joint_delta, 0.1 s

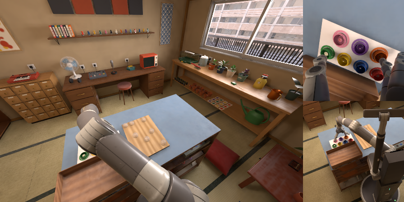R joints -52 59 -31 68 18 74 54, 608 426 93, -7 12 -99, 49 -86 -14, 152, tips 0 -93 176, 30 123 158, 0 90 178, -30 125 157. Torso joints 791. Base. Camera 24 135 854, 77 -20 -61, -25 -97 0

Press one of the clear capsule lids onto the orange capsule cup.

R500498500501499501500500t500501500i500502498m500500501r500500500
